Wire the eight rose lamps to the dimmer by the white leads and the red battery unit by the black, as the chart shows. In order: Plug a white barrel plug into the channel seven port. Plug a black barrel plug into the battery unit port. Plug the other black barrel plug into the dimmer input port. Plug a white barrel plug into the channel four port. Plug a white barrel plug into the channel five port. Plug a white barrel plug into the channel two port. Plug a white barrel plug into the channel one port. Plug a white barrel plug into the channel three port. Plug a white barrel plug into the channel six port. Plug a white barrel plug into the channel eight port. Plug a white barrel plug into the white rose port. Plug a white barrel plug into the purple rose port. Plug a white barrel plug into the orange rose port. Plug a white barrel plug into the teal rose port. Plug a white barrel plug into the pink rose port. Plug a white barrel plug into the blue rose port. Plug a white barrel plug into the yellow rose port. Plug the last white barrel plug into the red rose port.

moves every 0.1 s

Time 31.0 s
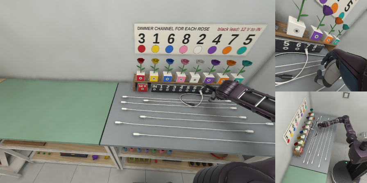C543 R605611355498598518577490563009t514524590i515555591m505536563r492534556l482533550e608558268

B501557500
B501551500
B501541499
B501528499
B500513500
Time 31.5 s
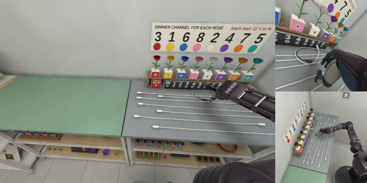C543 R606611356499598518577489563009t514524590i515555591m505536563r492534556l482533550e610558269

hold
hold
hold
hold
hold
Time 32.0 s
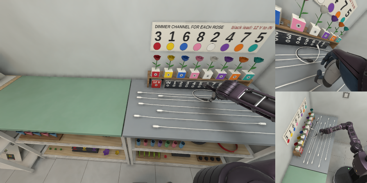C543 R605611355499598518577489563009t514524590i515555591m505536563r492534556l482533550e609558268

hold
hold
R502502507496498495500
R503504513491495490500
R504505518489493487500
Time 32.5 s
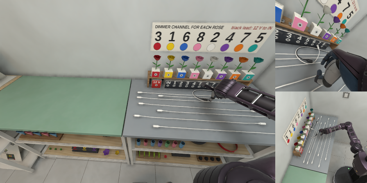C543 R606612357502599515575489565009t514524590i515555591m505536563r492534556l482533550e608557273

R505506518489493487500
R505506517489494486500
R505506516489494486500
R505506517489494487500
R505507517489493487500
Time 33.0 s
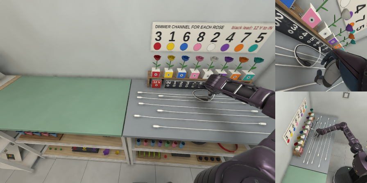C543 R610615366526596495563487577009t514524590i515555591m505536563r492534556l482533550e602556287

R505508516489494487500
R504508515489494486500
R503510514489494486500
R503512513489493487500
R502515511489493487500
